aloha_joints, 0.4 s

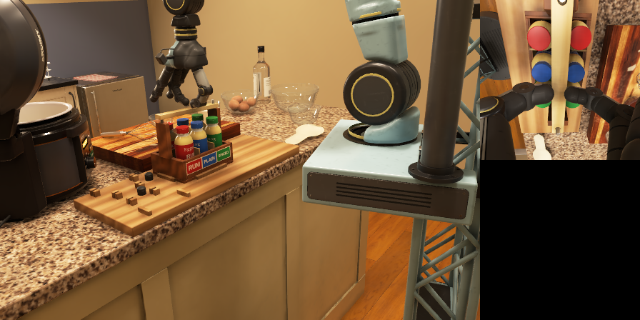R joints 11 10 9 122 -2 46 17, 568 -23 209, 4 0 -100, 95 -31 4, 13, tips 0 -20 158, 30 120 161, 0 16 160, -30 120 161. Torso joints 550. Camera -44 982 470, 40 -85 -34, -91 -41 -5
[0.197, 0.168, 0.164, 2.133, -0.037, 0.805, 0.300, 0.08, 0.000, -0.020, 0.158, 0.030, 0.120, 0.161, 0.000, 0.016, 0.160, -0.030, 0.120, 0.161, 0.550]

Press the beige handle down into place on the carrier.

[0.188, 0.173, 0.168, 2.127, -0.040, 0.807, 0.313, 0.05, 0.000, -0.015, 0.158, 0.030, 0.124, 0.157, 0.000, 0.014, 0.160, -0.030, 0.124, 0.157, 0.550]
